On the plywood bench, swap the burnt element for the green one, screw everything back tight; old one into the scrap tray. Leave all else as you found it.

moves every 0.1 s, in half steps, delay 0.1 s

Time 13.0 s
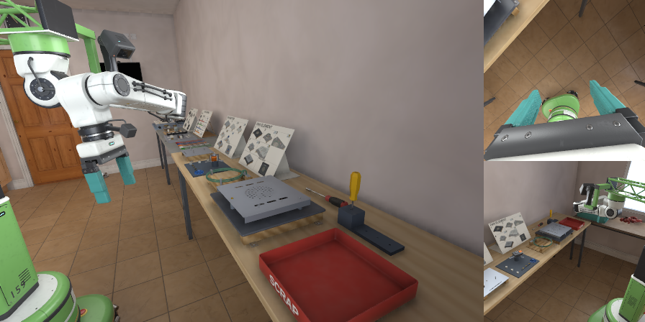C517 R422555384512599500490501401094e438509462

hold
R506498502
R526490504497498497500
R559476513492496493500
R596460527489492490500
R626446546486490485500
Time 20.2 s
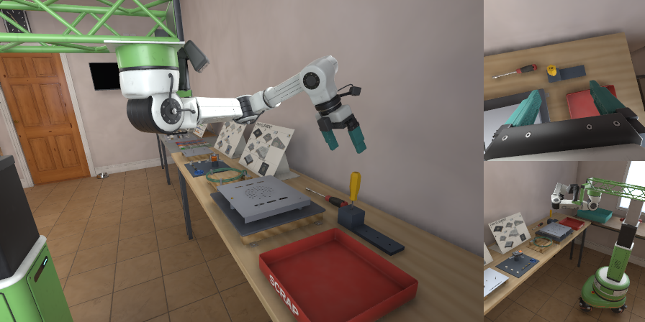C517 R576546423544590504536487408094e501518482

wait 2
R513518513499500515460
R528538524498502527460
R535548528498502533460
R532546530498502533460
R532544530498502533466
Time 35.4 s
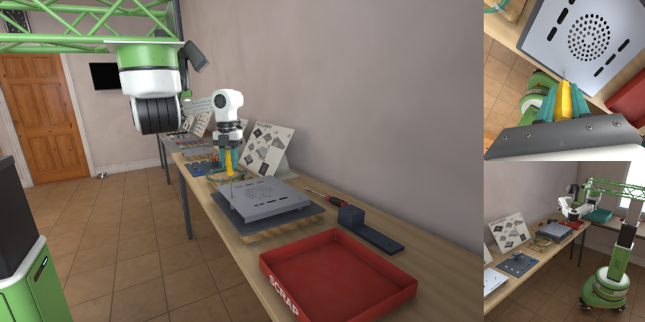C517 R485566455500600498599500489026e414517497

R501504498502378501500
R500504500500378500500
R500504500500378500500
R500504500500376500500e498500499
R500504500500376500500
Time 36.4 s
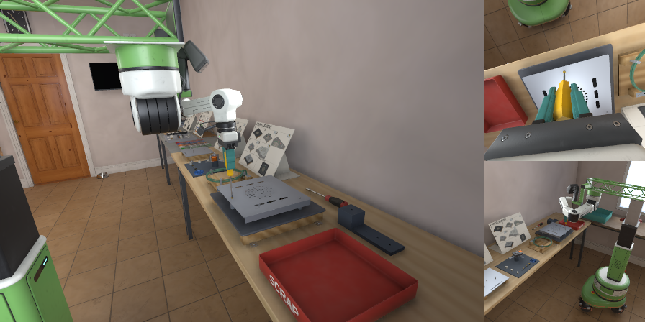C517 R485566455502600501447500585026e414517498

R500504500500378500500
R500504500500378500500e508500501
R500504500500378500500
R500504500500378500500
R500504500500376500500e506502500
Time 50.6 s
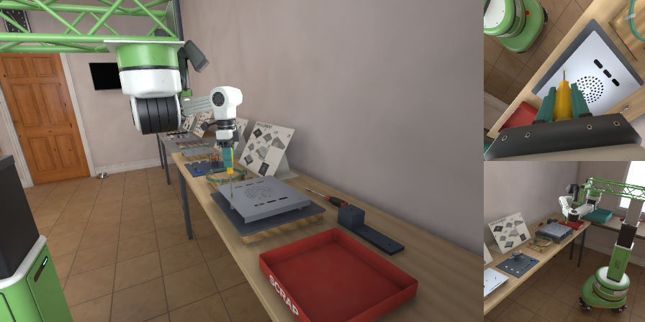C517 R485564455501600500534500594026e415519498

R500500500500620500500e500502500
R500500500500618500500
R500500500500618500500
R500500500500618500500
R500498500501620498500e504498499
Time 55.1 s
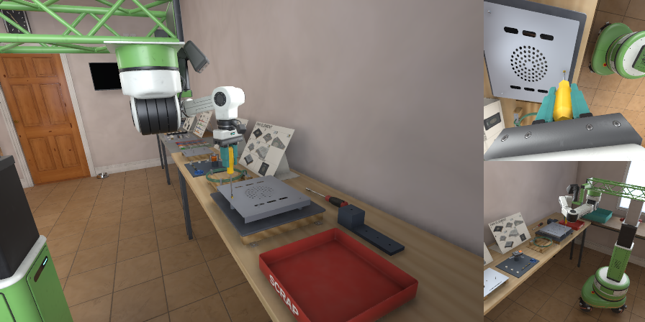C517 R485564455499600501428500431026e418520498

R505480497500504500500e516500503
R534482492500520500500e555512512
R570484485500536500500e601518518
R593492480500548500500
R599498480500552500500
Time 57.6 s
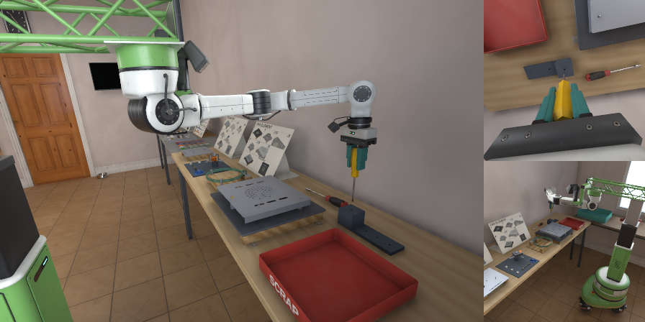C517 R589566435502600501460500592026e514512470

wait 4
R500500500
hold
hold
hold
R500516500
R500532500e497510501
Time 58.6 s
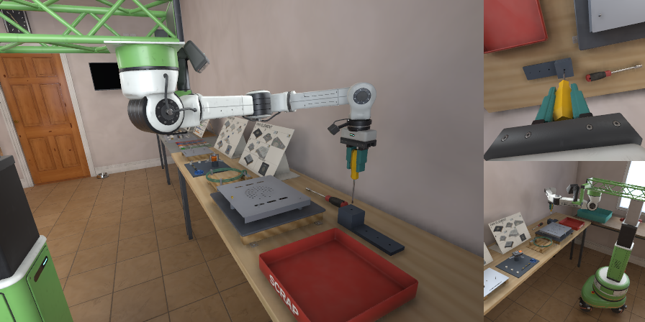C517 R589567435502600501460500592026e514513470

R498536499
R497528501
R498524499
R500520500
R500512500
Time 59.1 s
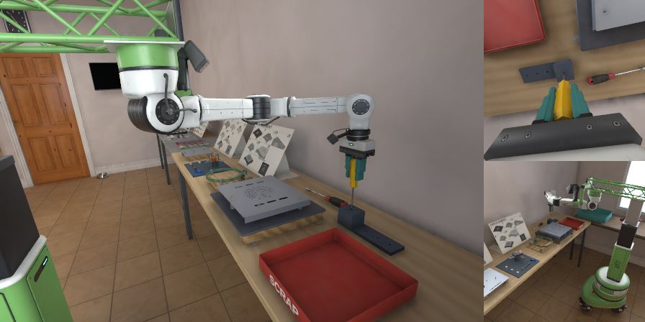C517 R589575435502600501460500592026e513517470

R500504500
hold
hold
R500516500
R500532500
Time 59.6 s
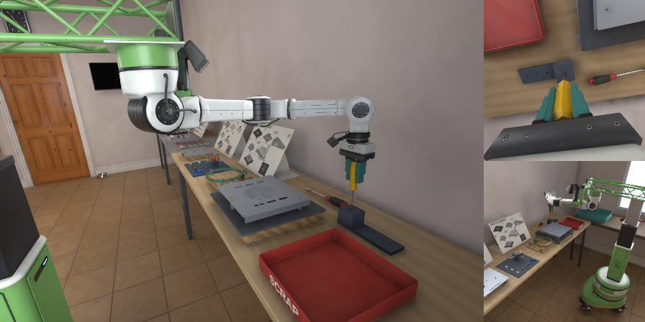C517 R589577435502600501460500592026e513518470

R498538499
R498532499
R500524500
R500516500500500500517
R500508500
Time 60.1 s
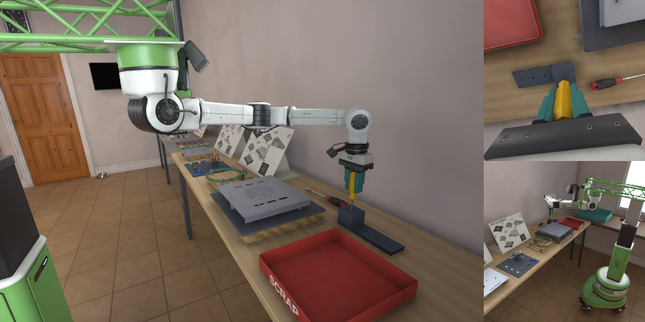C517 R589586435502600501460500592026e513523470

hold
hold
hold
hold
hold
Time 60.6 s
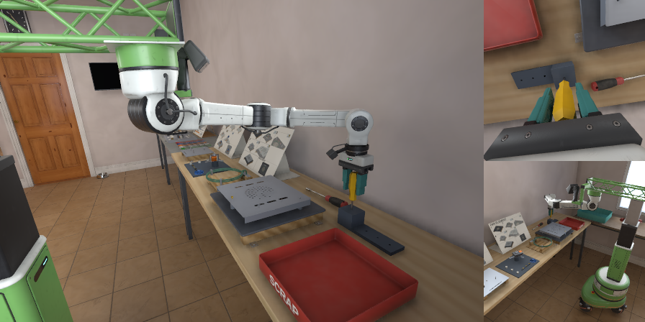C517 R589587435502600501460500592043e513523470

hold
hold
R459496484e482496522
R419494471500500500471e460498544
R399494482e447502554
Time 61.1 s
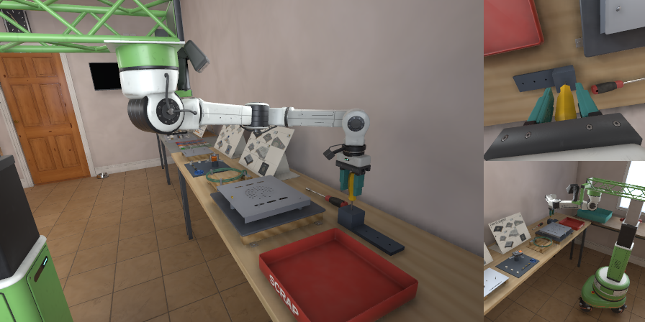C517 R583586433502600501460500592043e512523471

R399496501e437504557
R397496519e428502559
R396498527
R398500530
R398500530499500504500
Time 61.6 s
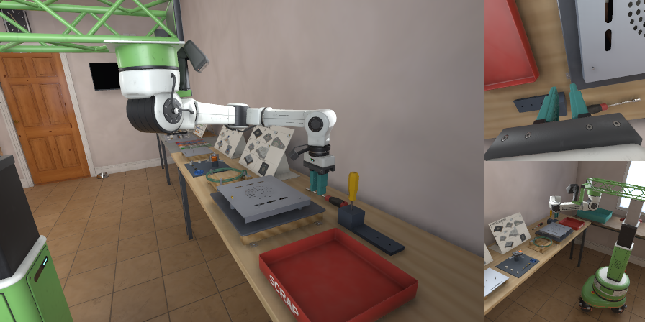C517 R556585435502600501460500592019e494524486

R396500529e414500543
R396500529e409494542
R395498531
R397498532
R398500530
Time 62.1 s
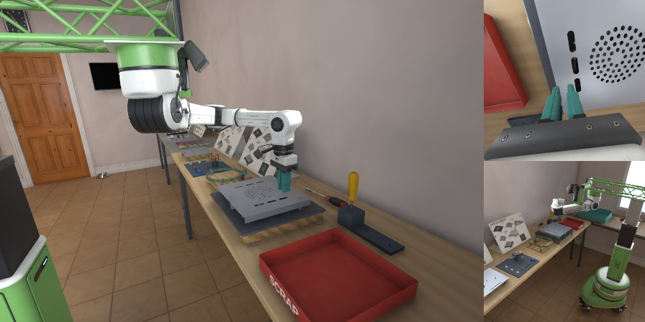C517 R526585444501600500460500592014e464524499

R398500530
R396500529e384492513
R395500531e377494504
R398498530499500502500e370506493
R402500529e373504482
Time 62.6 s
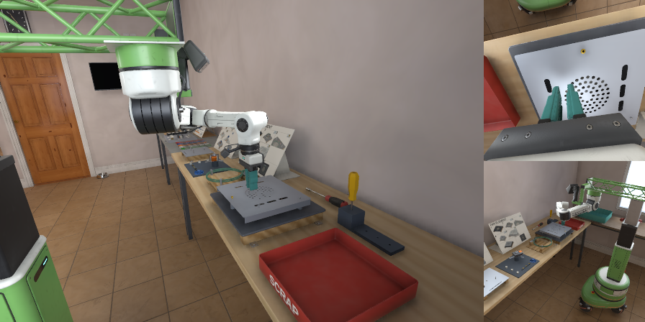C517 R502585451501600500460500592014e439524501

R417512523e389498478
R437526517
R467538510499500502500
R490542505
R500532500
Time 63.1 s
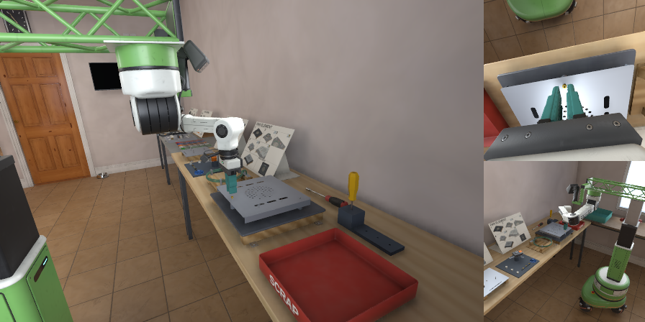C517 R485593455501600500460500592014e413527496

R501516498
R500504500
R500500500
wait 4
R500506500
R500512500500500500485
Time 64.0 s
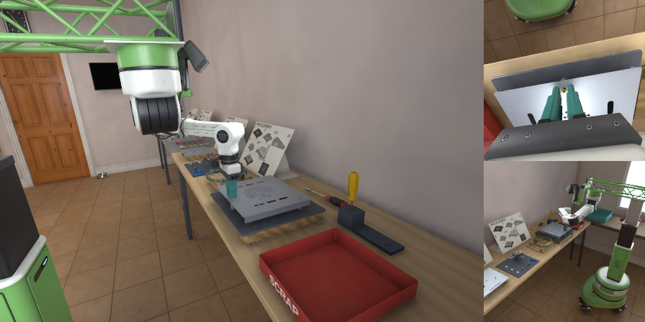C517 R485595455500600500460500592014e413528496

hold
hold
hold
hold
hold
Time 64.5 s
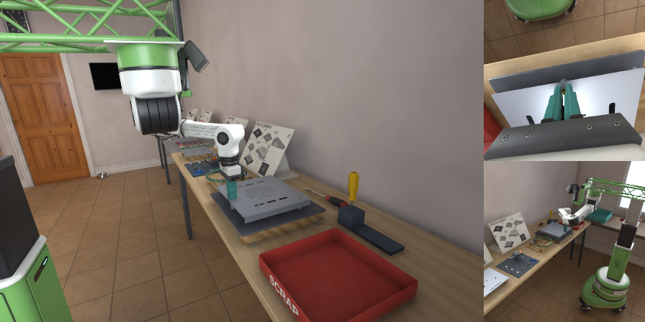C517 R485596455500600500460500592008e413529495

hold
hold
R500486500
R501470498
R511452491
R525442483
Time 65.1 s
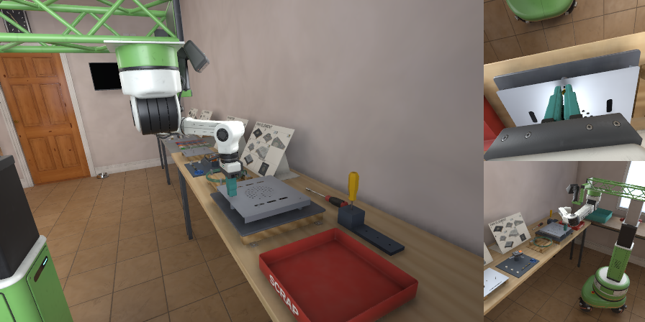C517 R486592455500600500460500592008e414528496

R551458466
R576482449e632508522
R591496441e651512514
R591498439e649510501
R589498439
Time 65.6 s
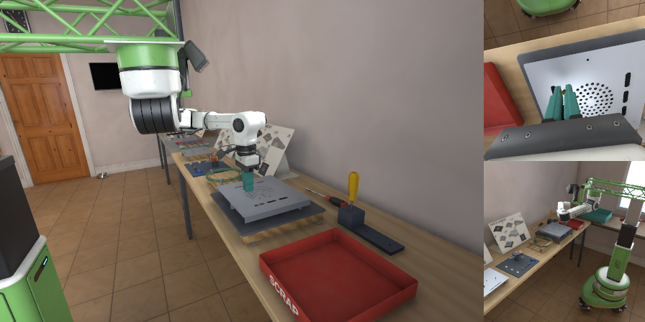C517 R503585444500600500460500592008e440527501

R589496439
R589496439
R591498439
R591498441
R589496441e602498451
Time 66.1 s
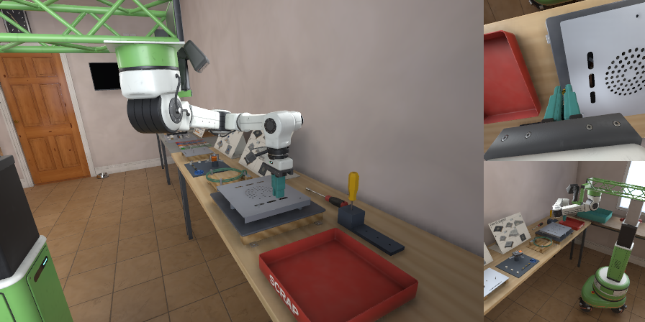C517 R530584426500600500460500592008e481530492

R589496441e597492448
R591498441e590492443
R591498441e583494441
R590498443e577492437
R592504450
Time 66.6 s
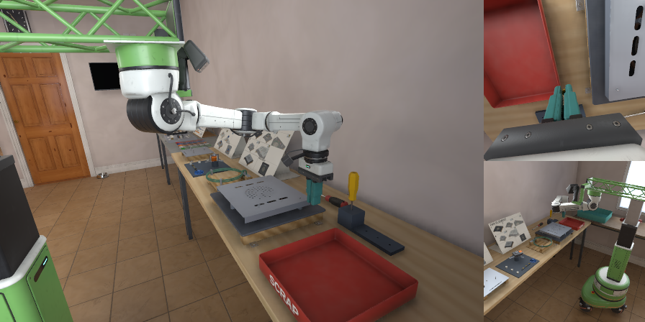C517 R552584412499600500460500592008e501528480

R594510457
R595518468
R596522477
R599530488e543500438
R601538495e540502435
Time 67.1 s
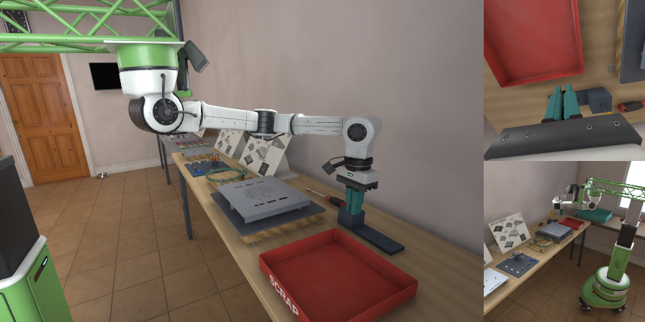C517 R579589402499600500460500592008e520528459

R601542501e538506428
R596544502e536508421
R581548503
R561550505
R534540507
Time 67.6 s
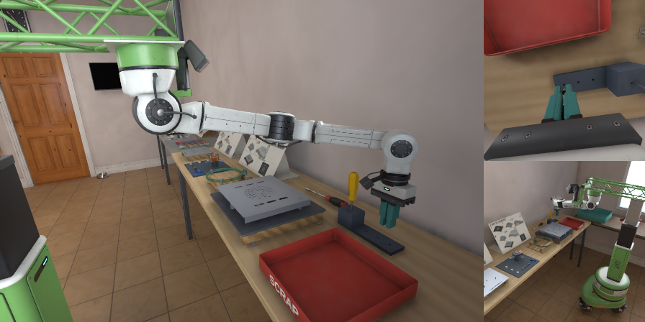C517 R600600401499600500460500592008e528530442

R511530504
R503520505
R501510503
R499504502
hold
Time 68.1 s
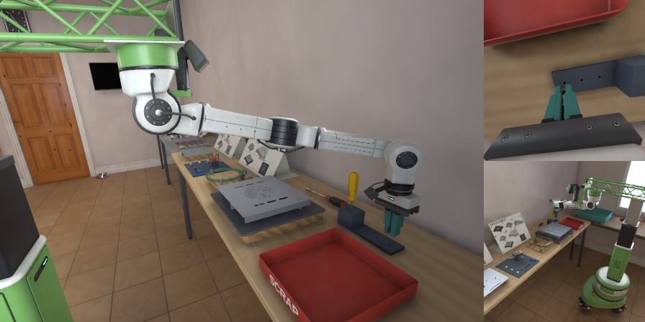C517 R603606402500600500460500592008e529533436

hold
hold
hold
R501520503
R501540503
R499540502
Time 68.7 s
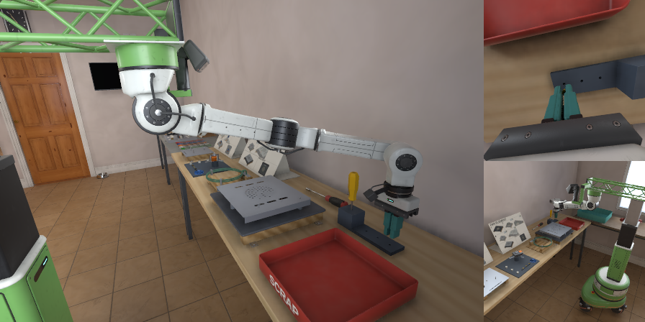C517 R604609402500600500460500592008e529534436

R498526499
R500516500
R500512500
R500506500
hold
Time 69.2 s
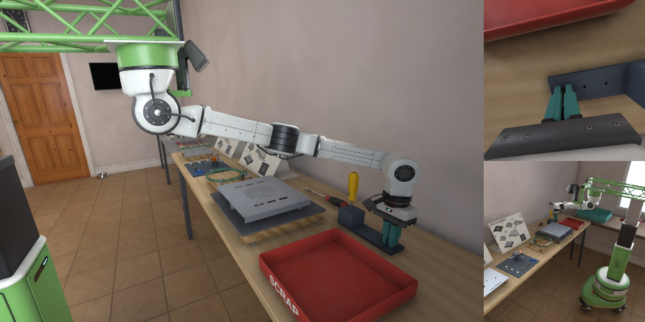C517 R604615402500600500460500592008e529538433

hold
R500500500500500500510
R500500500500500500508
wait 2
R498500499
hold
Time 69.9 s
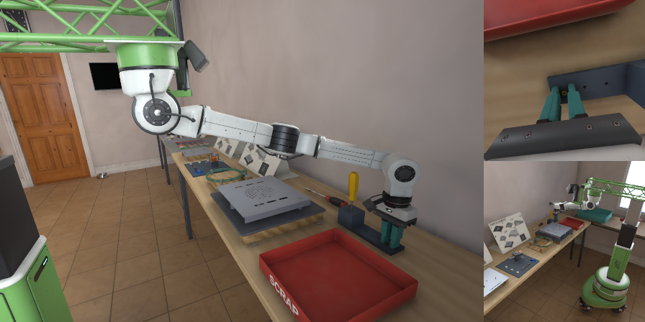C517 R604615402500600500460500592016e529538433

hold
hold
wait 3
Re499510497
Re495522496
Re493526496
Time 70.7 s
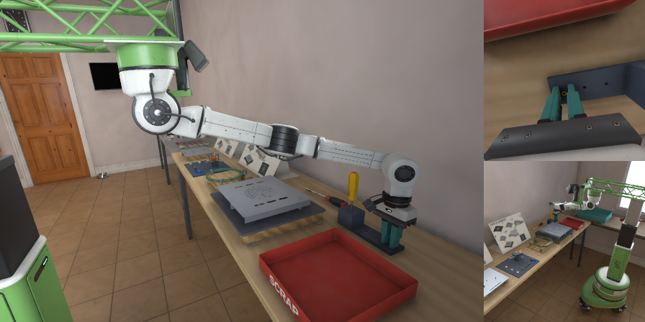C517 R603615402500600500460500592016e528540433

Re491528495
Re494526492
Re492526491
Re495522490
Re494524487
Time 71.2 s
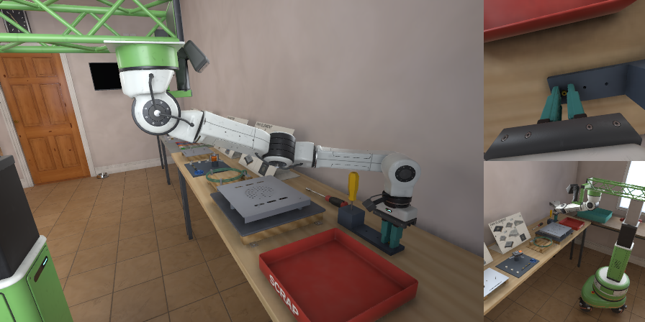C517 R603615402500600500460500592016e526546432

Re492526487
Re492526485
Re492524485
Re493522483
Re494520481
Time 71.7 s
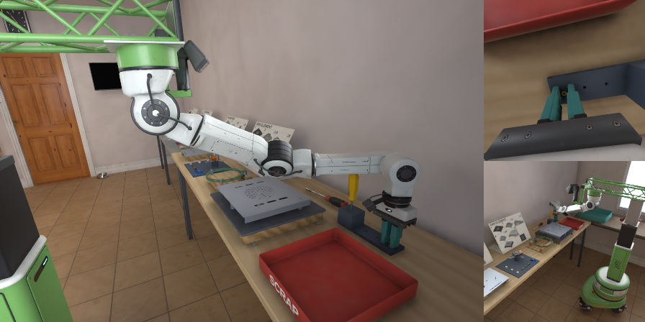C517 R603615402500600500460500592016e524552428

hold
hold
hold
R500464500
R494430500
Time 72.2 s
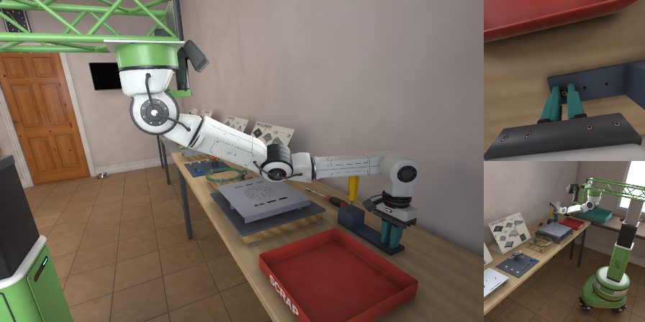C517 R603615402500600500460500592016e523555426

R468418500
R437428498
R418434500
R411436500e466526552
R414442505500504500500e474496578
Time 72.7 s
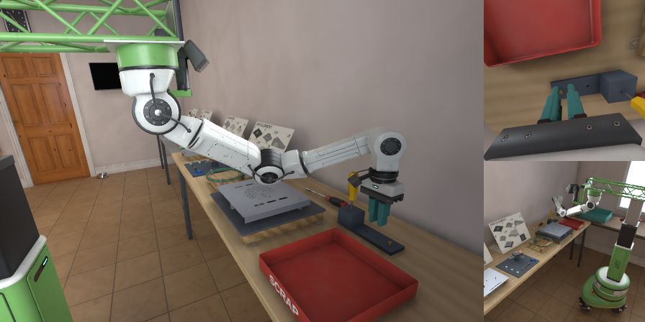C517 R590595402501600500460501592016e518560434

R419448516503508497500e476474593
R428458533506516494500e471470594
R440464548508526490500e465466594
R455472565511536485500e456454601
R466476577514544482500e450436608
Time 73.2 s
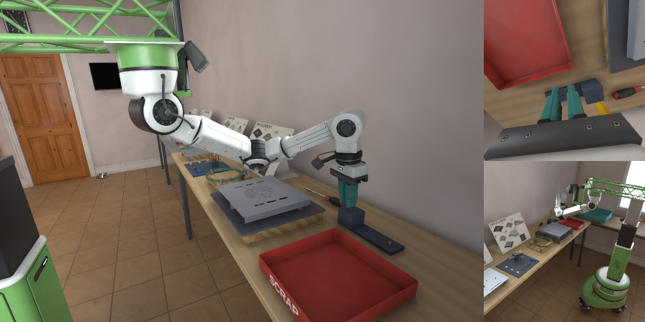C517 R572583410510599505474498597016e509556456

R472480586519548481500e440422611
R475482591521548480500e435414603
R476484591523548480500e425432587
R478484592525546481503e415456573
R484482594529544482500e413468560
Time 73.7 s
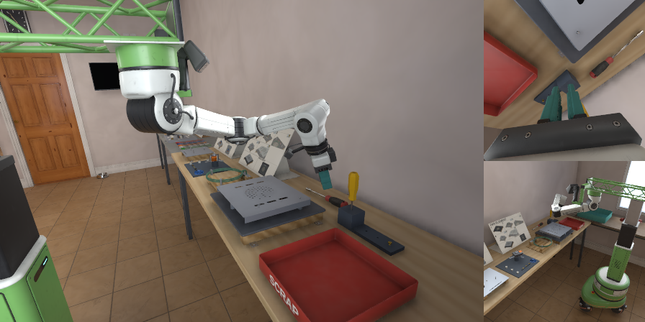C517 R564578433533593515516479597016e492537484

R487482597531542483500e412470551
R495486599530538485500e412470545
R502488604530536487500e412472538
R511488607530534487500e419474530
R516490611530530487500e425476524
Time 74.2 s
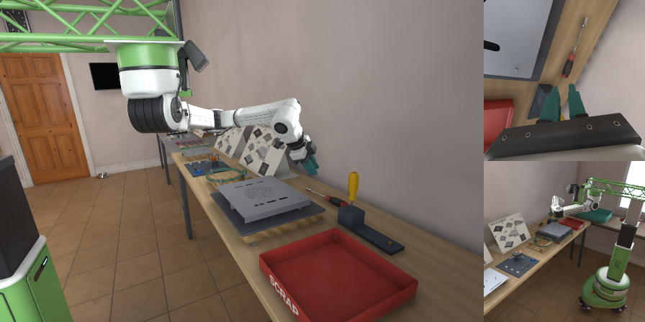C517 R563574460553582523543451576019e469529497

R518490611532528487500
R518488611532528487500
R518490611533528488500
R516490611535526490500e452496505
R516490611535524490500e458512501
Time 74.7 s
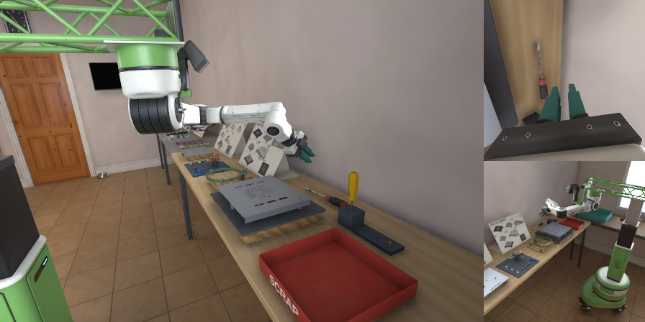C517 R568572493569566530553426541019e449523501

R516490604533522490500e470502501
R510494566521514492500e483498501
R503496522
hold
hold
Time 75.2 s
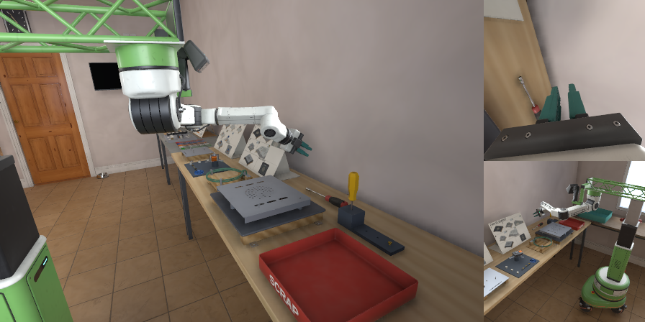C517 R570570507575557532553418522019e445524501

hold
hold
R501500498
R503500497
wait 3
B498500500
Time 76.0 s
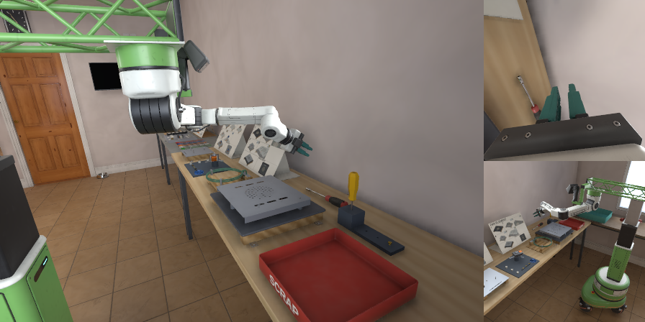C517 R570570507575557532553418523019e445524501

B492500500
B483499500
B474499501
B465500501
B458500501
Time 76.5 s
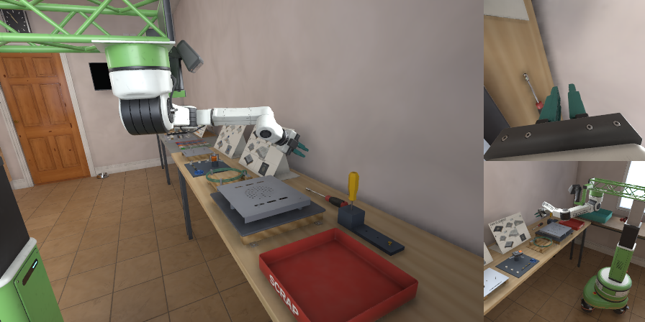C517 R562571504575557532553418523019e434524497

B451500501
B444499501
B439499501
B436500501
B433500501
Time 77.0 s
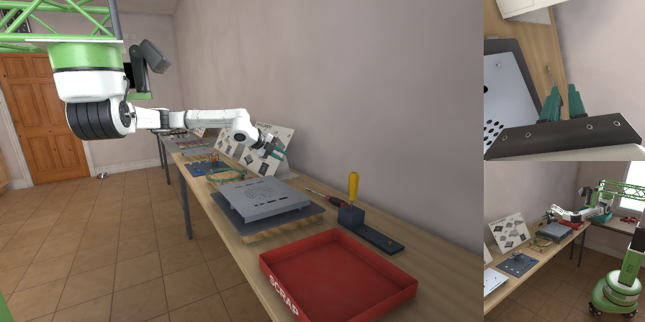C517 R537570493575557533553418523019e412524487

B432499501
B432499501
R500500500 B433499501
B436500501
B441500501
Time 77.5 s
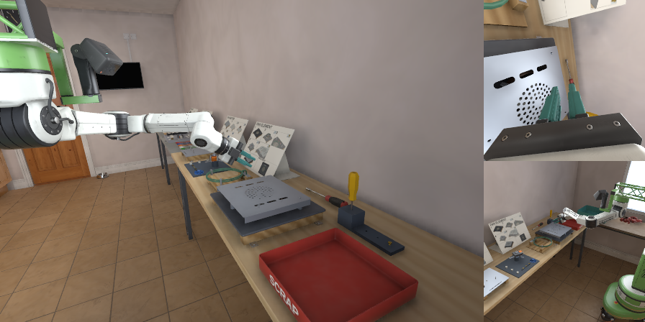C517 R503570479575557533552418523019e378524472

B446499501
B451499501
B459500501
B467500501
B475500500
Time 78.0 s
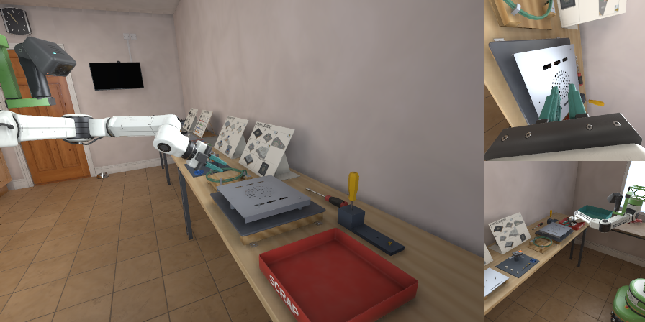C517 R476570468575557533552418523019e351524461

B485500500
B494500500
hold
hold
hold
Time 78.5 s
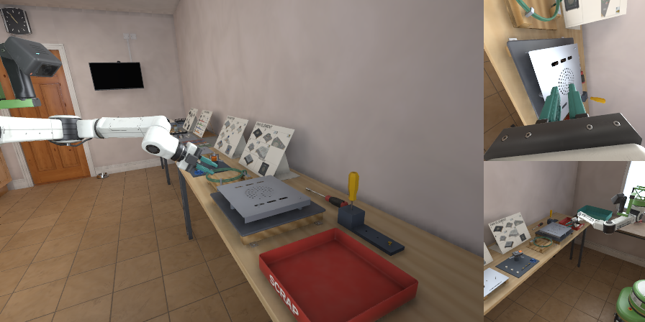C517 R470570465575557533552418523019e344524458

hold
hold
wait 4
R501520492506500487500
R502538486511500474500
R504546482512500470500
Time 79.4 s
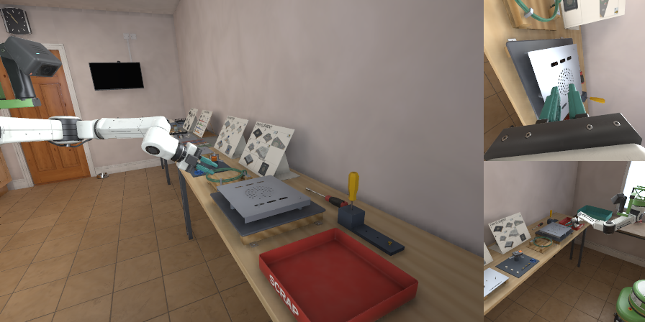C517 R470572465577554534550416522019e343527458

R504542482514500469500
R502544480514500469500
R500544481514500469500
R500544481514500469500
R502544482512500470500
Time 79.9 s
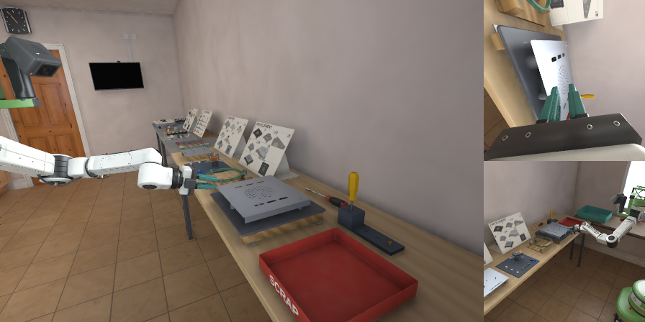C517 R471585460589523539521403509019e334566439

R505542485511500472500
R510540489513500475500
R523538499508500482500
R537534510
R541520516501498496500
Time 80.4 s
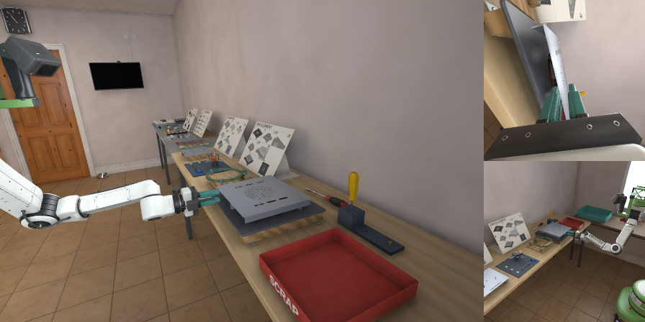C517 R474595457592501540501400501019e336585420

R541506516
R541500516500500500500
R539496517
R527498513
R516498508
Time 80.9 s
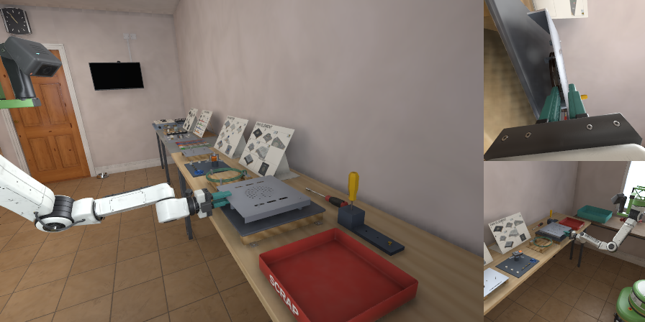C517 R485598462592500540500400500019e350585420

R507498504
hold
hold
R500500500500500500481
hold
hold
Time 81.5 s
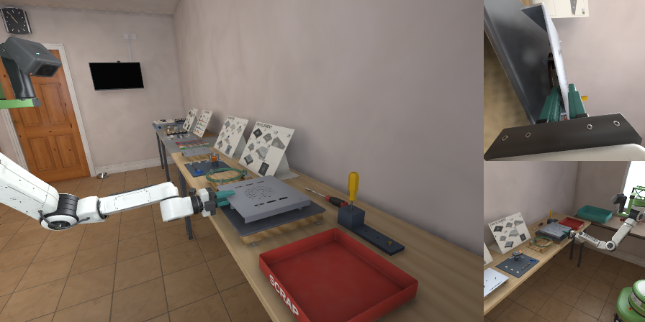C517 R487598463592500540500400500019e351585421

hold
hold
hold
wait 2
R500490500
R500478500
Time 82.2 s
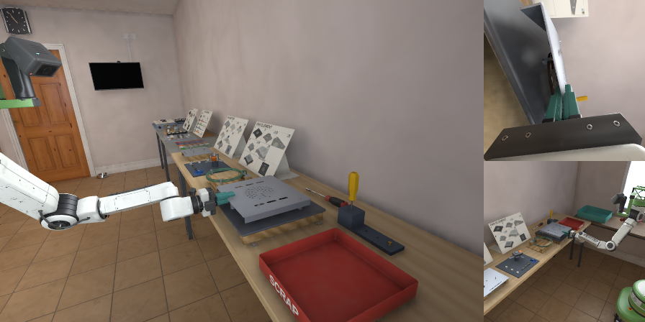C517 R487597463592500540500400500006e351585421

R498462499
R500450500
R500442500
R498430499
R497420501502500492500
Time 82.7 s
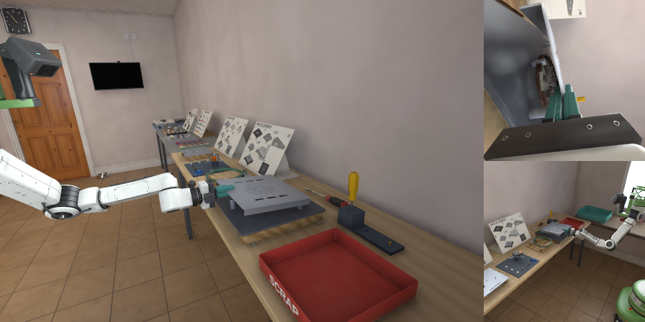C517 R487589463591502540502400501006e349579428

R498420506
R498446506
hold
hold
R498496499
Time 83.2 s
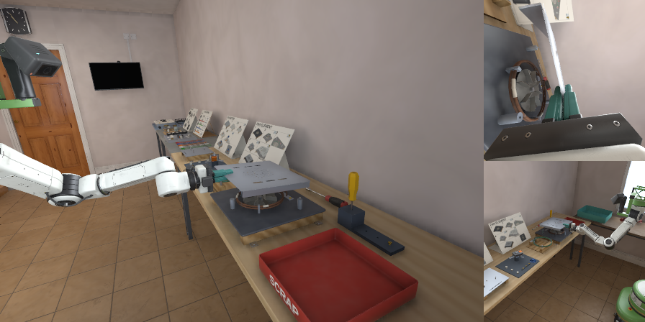C517 R487575464591501540501400500006e348572435

hold
B499502500
R500496500502500494500 B499505500
B500507500
B500510500
